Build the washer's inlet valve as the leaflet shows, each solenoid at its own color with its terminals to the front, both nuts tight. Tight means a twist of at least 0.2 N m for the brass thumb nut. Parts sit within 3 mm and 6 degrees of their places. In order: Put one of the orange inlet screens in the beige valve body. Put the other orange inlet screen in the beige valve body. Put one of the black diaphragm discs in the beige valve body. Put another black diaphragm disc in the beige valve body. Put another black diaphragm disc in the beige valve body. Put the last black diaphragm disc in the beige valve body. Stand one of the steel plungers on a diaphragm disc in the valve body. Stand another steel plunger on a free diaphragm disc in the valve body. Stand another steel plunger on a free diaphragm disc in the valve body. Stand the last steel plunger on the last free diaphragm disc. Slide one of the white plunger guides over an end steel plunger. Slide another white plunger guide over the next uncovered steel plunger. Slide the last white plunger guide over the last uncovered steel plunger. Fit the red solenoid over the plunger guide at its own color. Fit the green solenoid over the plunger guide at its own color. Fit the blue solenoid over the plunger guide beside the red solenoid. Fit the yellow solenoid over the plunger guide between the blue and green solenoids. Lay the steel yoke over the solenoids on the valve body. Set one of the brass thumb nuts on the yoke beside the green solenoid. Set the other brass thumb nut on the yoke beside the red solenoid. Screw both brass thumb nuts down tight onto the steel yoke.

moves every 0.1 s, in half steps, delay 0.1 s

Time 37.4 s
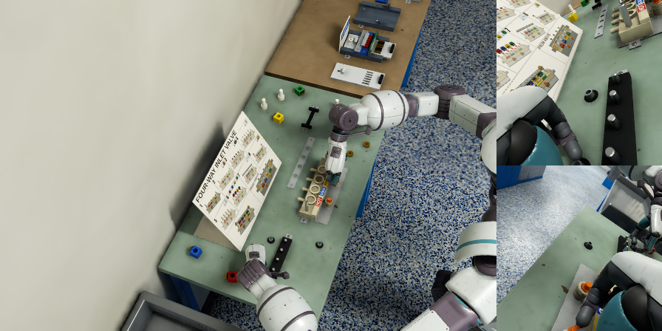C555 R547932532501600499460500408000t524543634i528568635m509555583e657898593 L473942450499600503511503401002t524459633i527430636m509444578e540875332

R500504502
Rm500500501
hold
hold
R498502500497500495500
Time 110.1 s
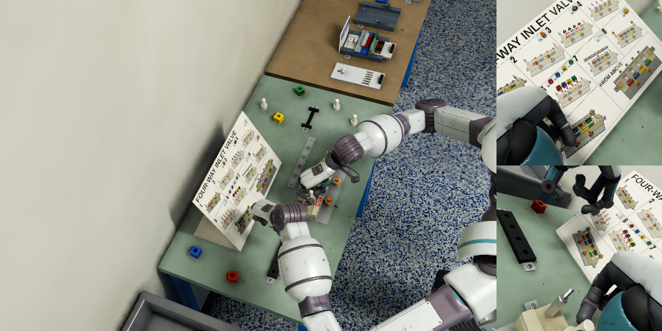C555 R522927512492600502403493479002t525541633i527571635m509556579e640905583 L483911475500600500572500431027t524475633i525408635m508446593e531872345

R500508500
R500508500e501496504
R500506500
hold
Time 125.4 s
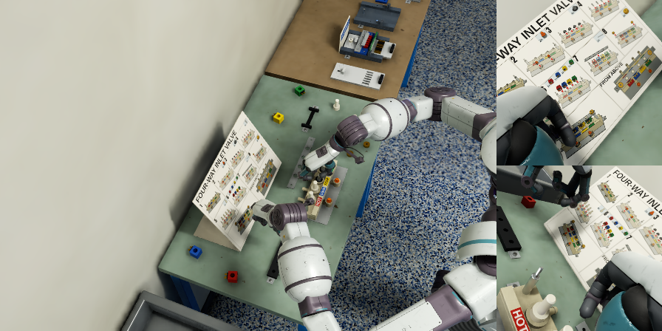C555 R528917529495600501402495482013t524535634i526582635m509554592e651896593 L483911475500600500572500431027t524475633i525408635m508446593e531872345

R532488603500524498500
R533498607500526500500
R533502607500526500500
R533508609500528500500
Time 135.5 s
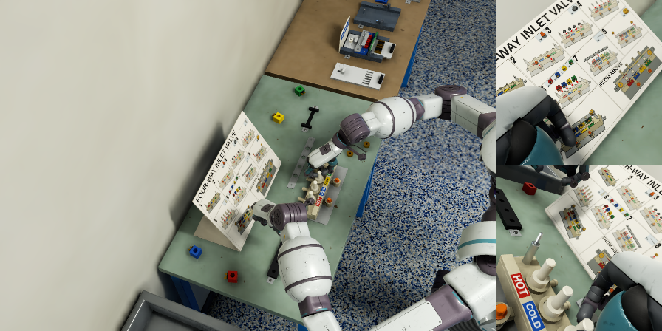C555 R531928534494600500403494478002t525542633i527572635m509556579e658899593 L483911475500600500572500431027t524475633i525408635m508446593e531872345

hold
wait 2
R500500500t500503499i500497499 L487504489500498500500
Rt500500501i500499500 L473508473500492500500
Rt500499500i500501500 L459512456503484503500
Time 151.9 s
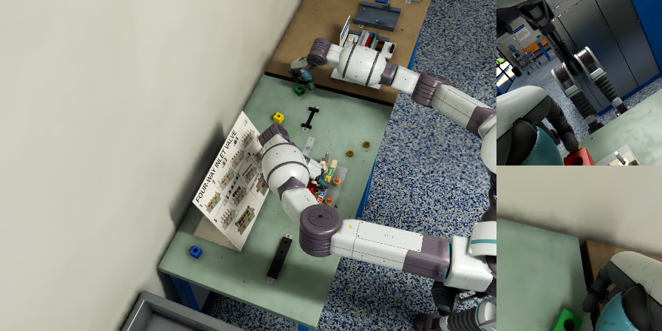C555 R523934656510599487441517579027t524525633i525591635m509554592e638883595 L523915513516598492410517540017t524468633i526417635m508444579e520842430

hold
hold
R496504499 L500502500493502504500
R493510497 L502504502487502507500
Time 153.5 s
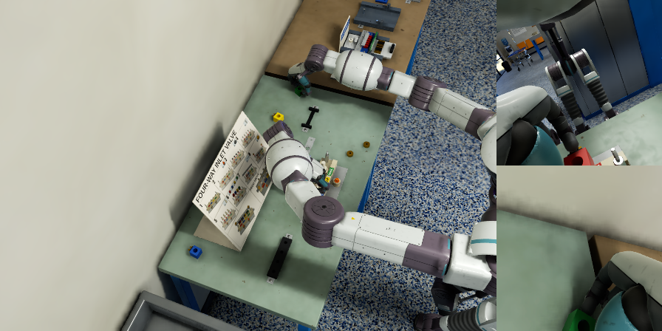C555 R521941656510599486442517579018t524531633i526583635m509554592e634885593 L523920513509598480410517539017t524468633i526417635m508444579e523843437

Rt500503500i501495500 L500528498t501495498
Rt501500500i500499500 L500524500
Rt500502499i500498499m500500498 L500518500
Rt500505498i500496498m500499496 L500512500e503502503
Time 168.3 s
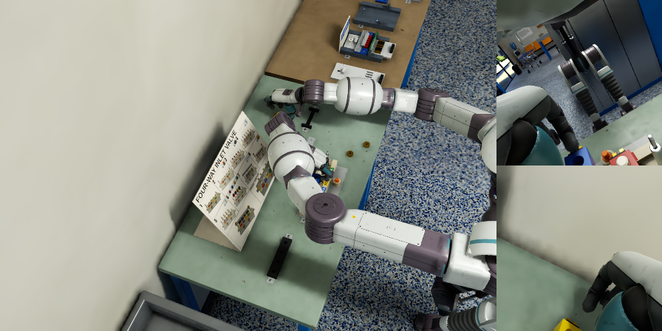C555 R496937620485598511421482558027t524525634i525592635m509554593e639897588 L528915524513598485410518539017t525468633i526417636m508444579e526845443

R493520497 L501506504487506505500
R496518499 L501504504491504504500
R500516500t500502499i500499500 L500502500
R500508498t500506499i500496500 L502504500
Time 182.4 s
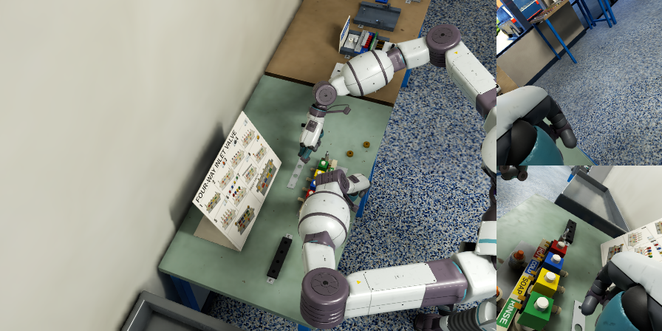C555 R524924556496600493435492424021t524530634i525587635m509554593e644836607 L559911495500600500428500431025t525473633i525410636m508445593e518824373

R494512518502556502500
R493506514502546502500
R496510511502540500500
R496510511502536500500e486452491
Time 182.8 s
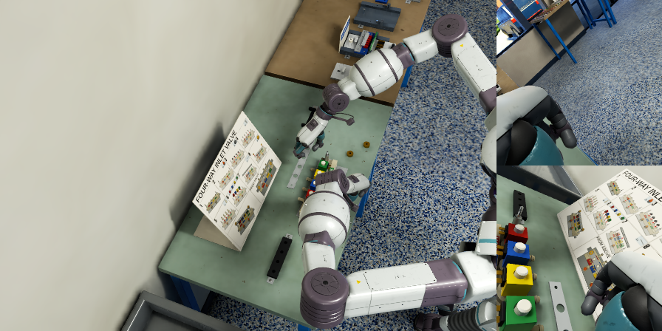C555 R522926559494600496412493454021t524530634i525587635m509554593e645825607 L559912495500600500428500431025t525473633i525410636m508445593e518824374

R494510512502536500500e493478495
R496512511502536498500e505512503
R494508512502538500500e512540508
R494512512502542500500e517562511
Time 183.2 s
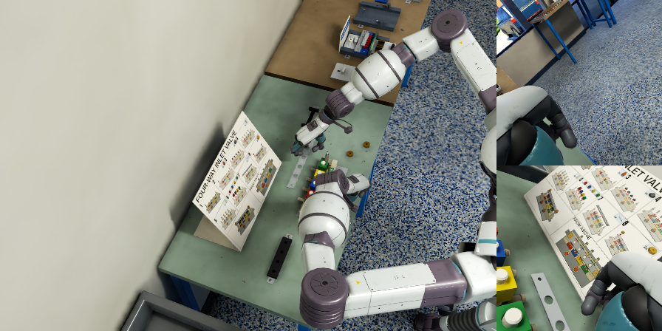C555 R521928562495600498403495478021t524530634i525587635m509554593e645825607 L559911495500600500428500431025t525473633i525410636m508445593e518824373

R495518513502552498500e510568508
R493522516502560498500e498556502
R491522514502562500500e483542496
R494524508502554500500e473532492
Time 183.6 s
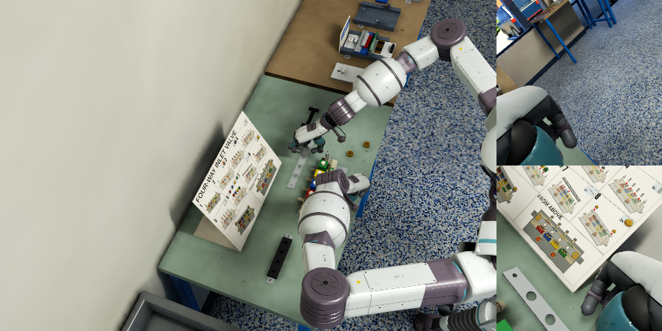C555 R520932565497600500401497516021t524530634i525587635m509554593e645836607 L559911495500600500428500431025t525473633i525410636m508445593e518824373

R497530505502536500500e473526492
R497528505502520500500
R501520504500510500500
R500506500
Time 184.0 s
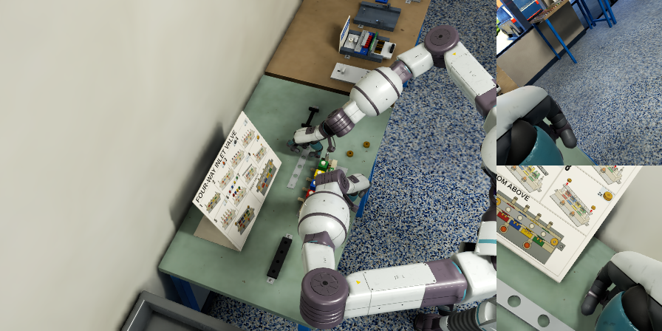C555 R520938566497600501408497538021t524530634i525587635m509554593e641841606 L559912495500600500428500431025t525473633i525410636m508445593e518824373

hold
hold
R498506498
R495512497
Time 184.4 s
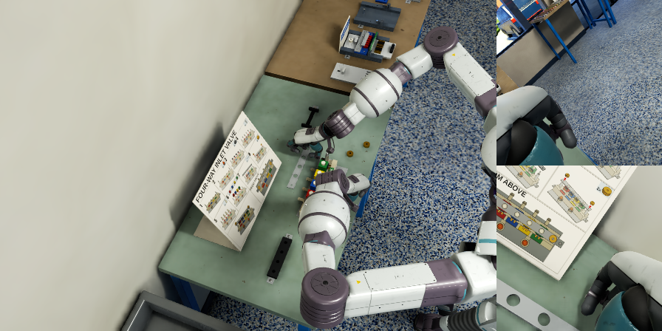C555 R520938566497600501408497539021t524530634i525587635m509554593e641841606 L559912495500600500428500431025t525473633i525410636m508445593e518824373

R492518494502500498500
R490520492
R490522492
R495524495500502500500
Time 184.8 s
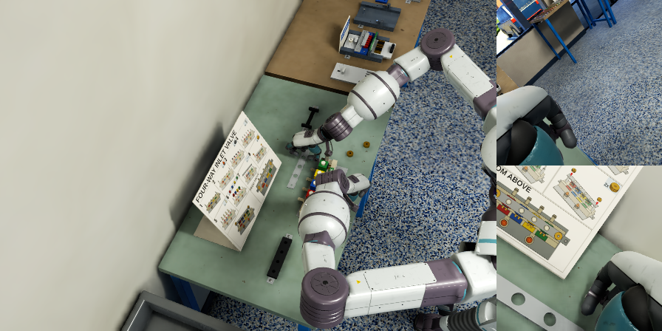C555 R518942565498600502408498539021t524530634i525587635m509554593e637843605 L559912495500600500428500431025t525473633i525410636m508445593e518824374

R497520497
R500516498t500502499i500498500
R500510500t500505499i500495500e496498499
R500508500t500505500
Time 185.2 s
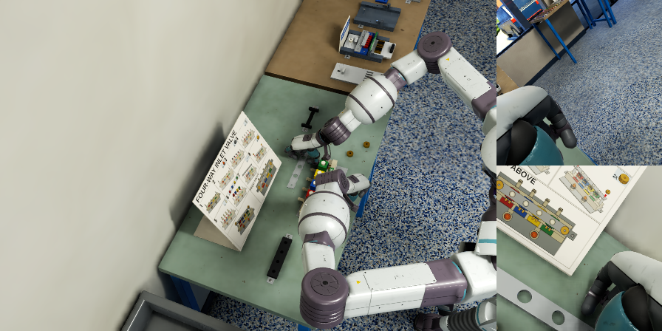C555 R517946564498600502408498540019t524530633i525586635m509554593e636845604 L559912495500600500428500431025t525473633i525410636m508445593e518824373

Ri500495500
Ri500495500
Rt500501500
Rt500502500i500496500
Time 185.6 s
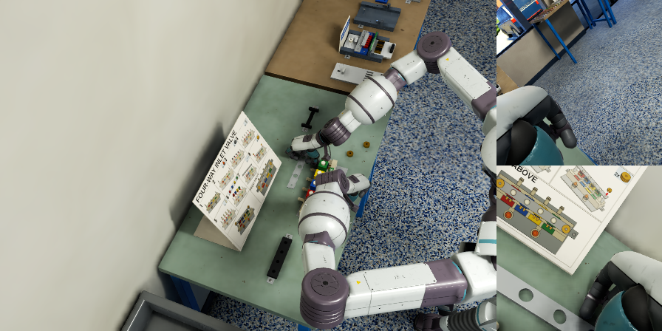C555 R517946564498600502408498540012t524535633i526579635m509554593e636844604 L559912495500600500428500431025t525473633i525410636m508445593e518824373

Rt500503500i500501500
Rt501500500i500499500
Rt501504498i501495498m500500497
Rt501507497i501491497m500499496
Rt501509496i502490496m500499496
Rt501510496i502489496m500500496
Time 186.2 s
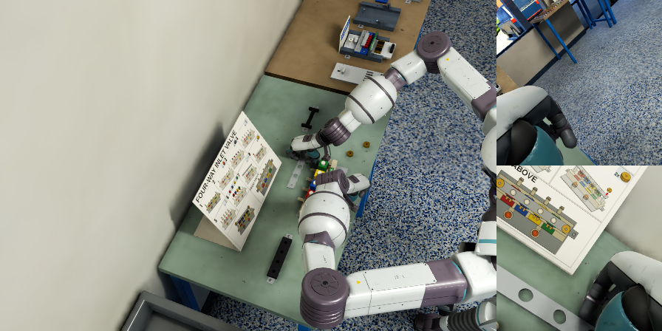C555 R517946564498600502408498539010t524535633i526578635m509554590e636844604 L559912495500600500428500431025t525473633i525410636m508445593e518824373

Rm500500496
Rm500500496 Lt500502504i500495506m500500505
Rt501511496m500500496 Lt500512515i501483516m499498525
Lt500526520i504470518m498472550
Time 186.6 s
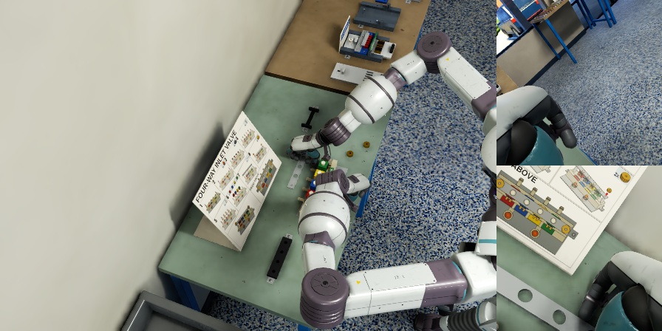C555 R517946564498600502408497540010t524535633i526578635m509554585e636844604 L559912495500600500428500431028t525475636i525407640m508446596e518824373

Rm500500496 Lt497535514i505471511m500434553
Lt499526504i507481502m502437533
Lt498513499i506492499m503454510
Rm500501498 Lt499505499i504496499m501480500
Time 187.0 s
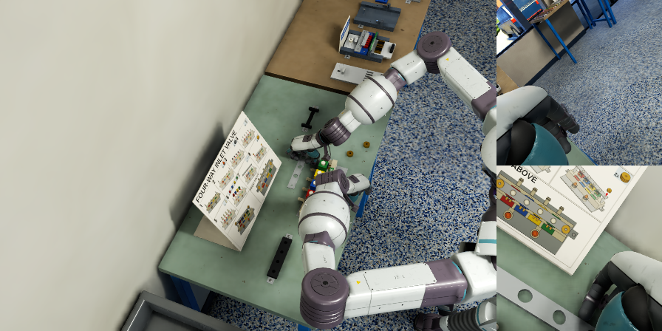C555 R517946564498600502408498540010t524535633i526578635m509554581e636844604 L559912495500600500428500431112t523510653i531373654m508384655e518824373

hold
hold
R502502502494500501500m500501499
R503500503489500505500 Lm500499500
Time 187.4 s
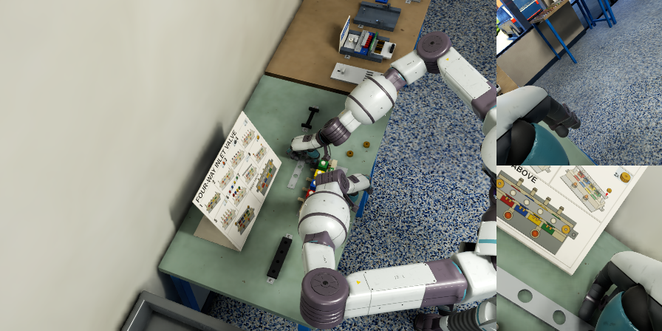C555 R517946564498600501408498540011t524535633i526578635m509555579e636845604 L559912495500600500428500431119t522513652i534370654m509371654e518824373

R503498503479500509500 Lt500501500
R503496505472500513500
R504492507465500516500
R501490506463500517500
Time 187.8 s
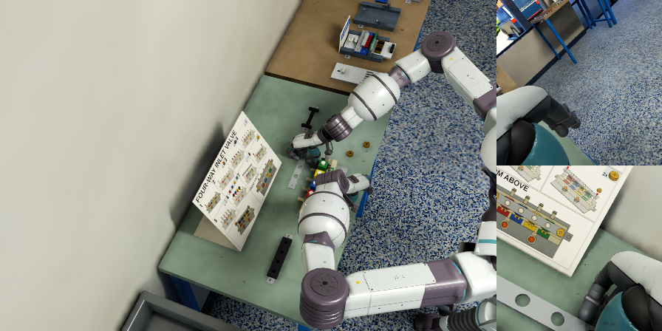C555 R518945564491599486408498540011t524535634i527577636m509556579e645847607 L559912495500600500428500431119t522514652i534370654m509370655e518824373

R501486506463500517500e543504511
R503488503463500517500
R501488504461500517500
R503492503462500515500
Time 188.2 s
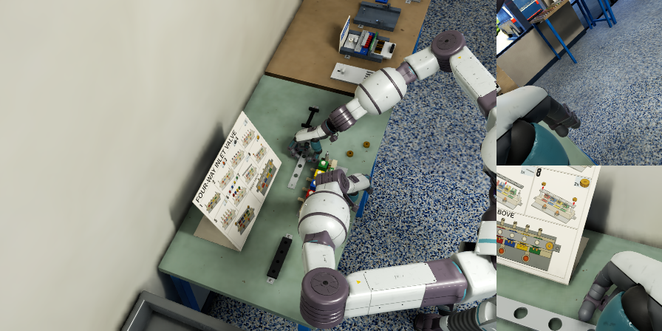C555 R517943564480590461409498541011t524535634i527577636m509556579e653848609 L559911495500600500428500431119t522514652i534370654m509370655e518824373

R503488503464500514500
R501488504467500516500e492460502
R500488500469500515500e460428495
R498488502474500512500e446418490
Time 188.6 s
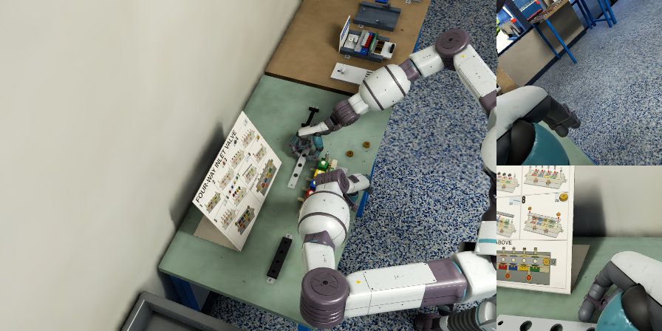C555 R517940563471575440409498541011t524535634i526577636m509556579e651841609 L559912495500600500428500431119t522514652i534370654m509370655e518824373

R499486506479502509500e457436489
R504492501484500504500e476468493
R502488502488500503500e493486497
R502492500e498492498
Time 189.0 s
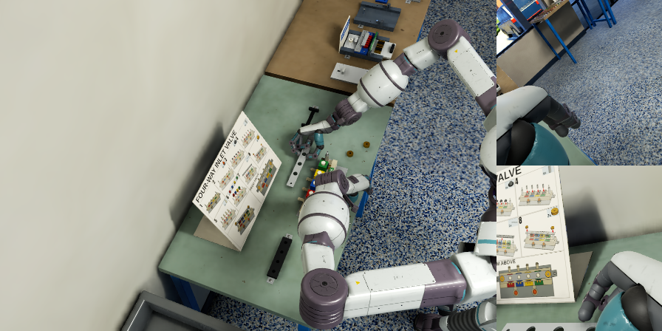C555 R517937564467564431409498542011t524535634i526577636m509556579e646833607 L559912495500600500428500431119t522514652i534370654m509370655e518824373

Re496500499
hold
hold
hold
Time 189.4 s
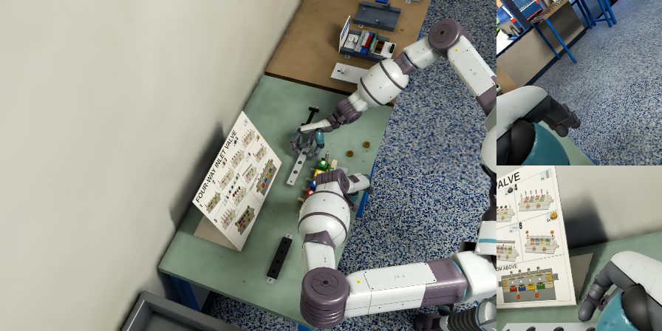C555 R517937563467563430409499542011t524535634i526577636m509556579e645833607 L559912495500600500428500431119t522514652i534370654m509370655e518824374

R501486496e513502503
R504472491e524506507
R510460479e537508510
R515454468500498500500e543508511
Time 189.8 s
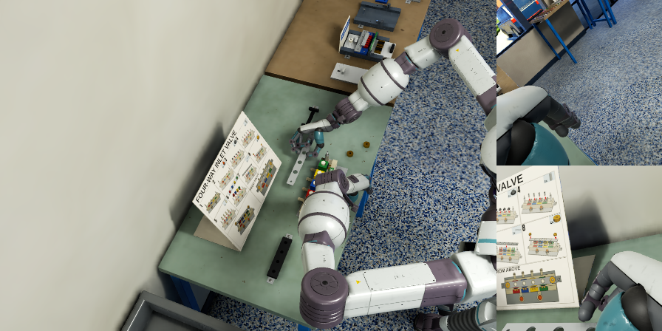C555 R517933562467563430409499542011t524535634i526577636m509556579e650834609 L559912495500600500428500431119t522514652i534370654m509370655e518824373

R520444452498498500500e552508511
R524440443
R528442434496498499500
R529444432
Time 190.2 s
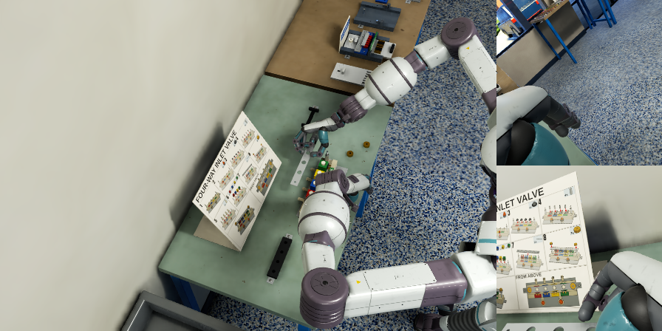C555 R522922552468563429409500541011t524535634i526577636m509556579e662838611 L559912495500600500428500431119t522514652i534370654m509370655e518824373

R527448430
R528458432498498498500
R523468439
R519484450
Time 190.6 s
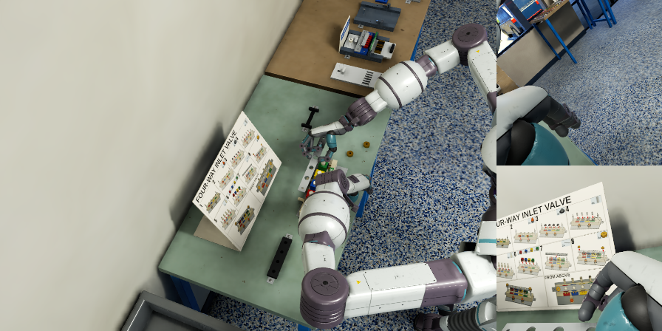C555 R528911538469562428408501540011t524535634i526577636m509556579e669845611 L559912495500600500428500431119t522514652i534370654m509370655e518824373

R516510463
R511522475
R505530487498500500500
R503526493
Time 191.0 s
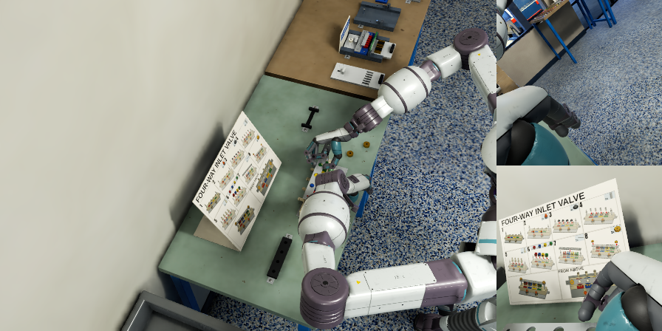C555 R530914531469562427408501540011t524535634i526577636m509556579e670851611 L559912495500600500428500431119t522514652i534370654m509370655e518824373

R502516498498500500500
hold
hold
hold
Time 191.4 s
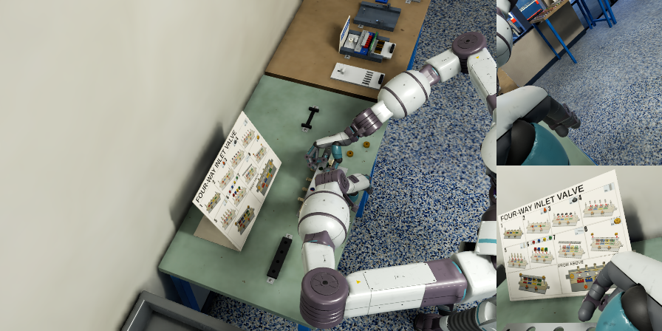C555 R531916530469561427408501540011t524535634i526577636m509556579e670853610 L559912495500600500428500431119t522514652i534370654m509370655e518824373

R498500502
R497500503
R496500501498500498500
R496500501
hold
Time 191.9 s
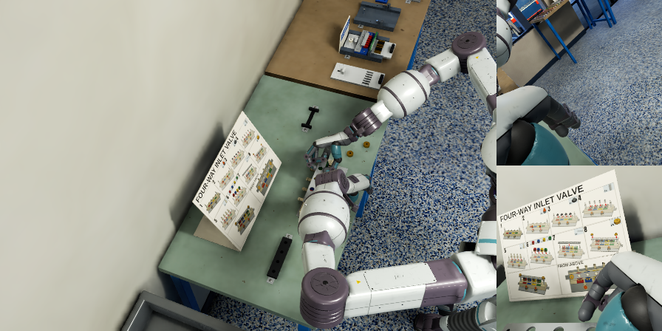C555 R530916531469560426408502540011t524535634i526577636m509556579e669852610 L559912495500600500428500431119t522514652i534370654m509370655e518824374

R498500500
hold
R498500500
hold
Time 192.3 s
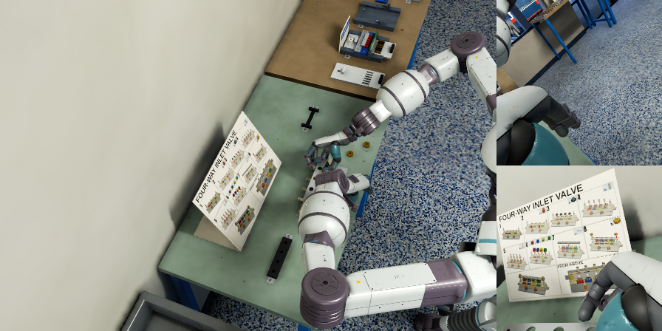C555 R529916531469560426408502540011t524535634i526577636m509556579e668852610 L559912495500600500428500431119t522514652i534370654m509370655e518824374

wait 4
R502498500
hold
hold
hold
R500502500498498500500
R500504502
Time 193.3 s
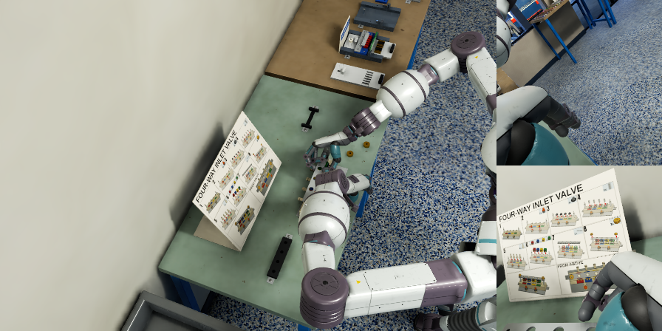C555 R530917531470560426408503540011t524535634i526577636m509556579e668852610 L559912495500600500428500431119t522514652i534370654m509370655e518824373

R500504502
R500504500
R500504500t503511496
R500504500
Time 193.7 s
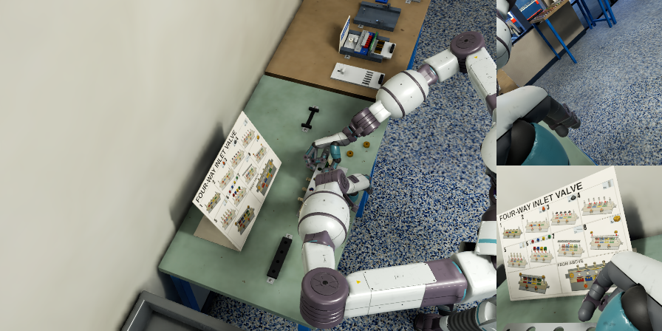C555 R530918531470559425408503539011t524535634i526577636m509556579e668852610 L559912495500600500428500431119t522514652i534370654m509370655e518824373

R500506500
R500506500
R500506500
R500506500
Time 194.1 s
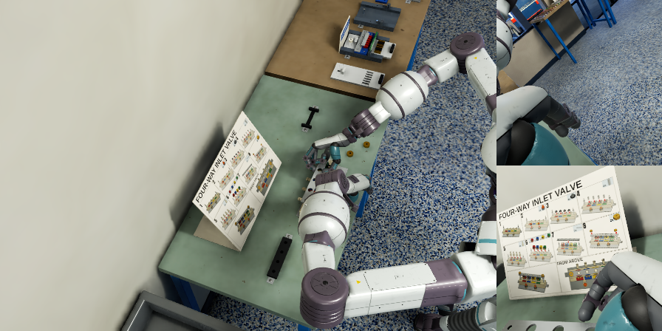C555 R530919531470559425408502539011t525535634i527577636m509556579e668853610 L559912495500600500428500431119t522514652i534370654m509370655e518824373

hold
R500506500
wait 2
R500502500
R500498500
R500492500
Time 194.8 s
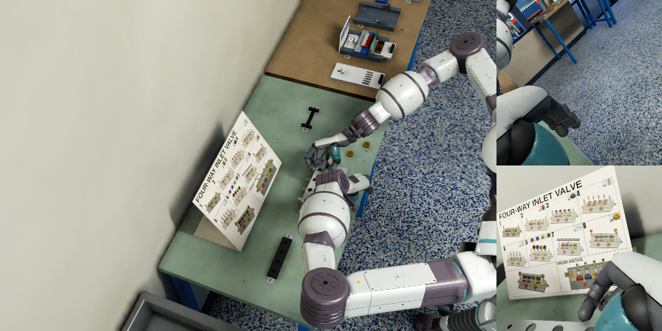C555 R530919531470560425408503539011t526535634i527577636m509556579e668853610 L559912495500600500428500431119t522514652i534370654m509370655e518824374

R500488500
R500486500
R502490500
hold
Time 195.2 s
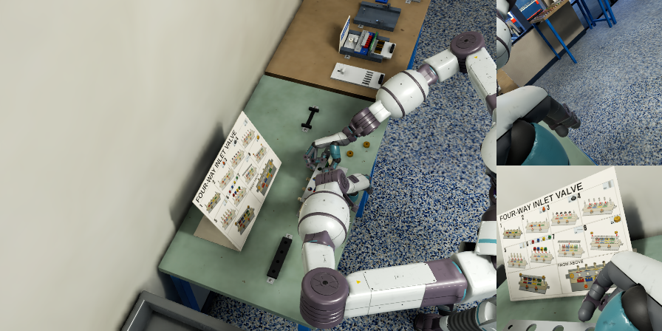C555 R530917531470560425408503539011t526535634i526577636m509556579e668852610 L559912495500600500428500431119t522514652i534370654m509370655e518824373

R500500500
Rt500511495
hold
hold
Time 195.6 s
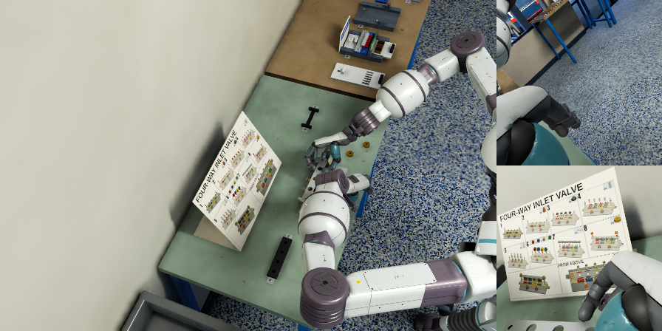C555 R530917531470560425408503539011t525535634i526577636m509556579e668852610 L559912495500600500428500431119t522514652i534370654m509370655e518824373

R500498500498498500500
R500498502498496502500
R500498502501496504500
R500502502501496504500
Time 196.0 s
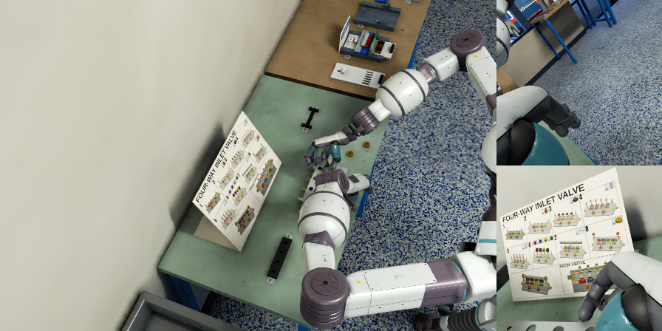C555 R530917531471559425407501537011t525535634i526577636m509556579e668851611 L559912495500600500428500431119t522514652i534370654m509370655e518824373

R500500500500496502500
R498498500500496502500
R500498500500496502500
hold
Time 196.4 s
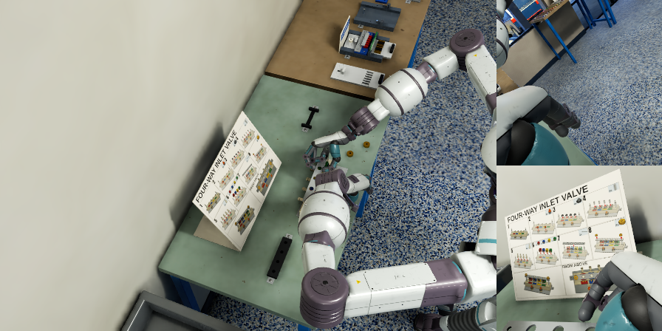C555 R530917531472559424406500535011t525535634i526577636m509556579e667849611 L559912495500600500428500431119t522514652i534370654m509370655e518824374

hold
hold
R500500500
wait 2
R500502498500502498500
R500502498500504498500
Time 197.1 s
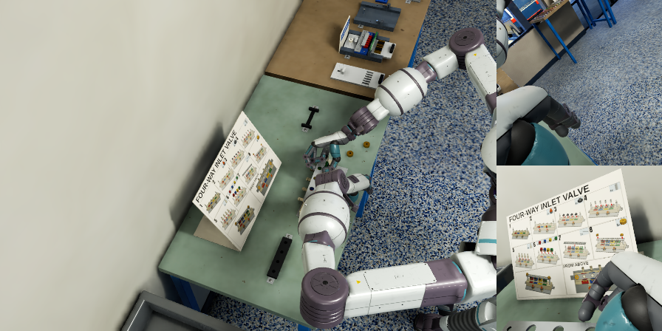C555 R529917531472559424406500534011t525535634i526577636m509556579e667849611 L559912495500600500428500431119t522514652i534370654m509370655e518824373

R500504500500504498500
R500504500
R500504500
R500504500
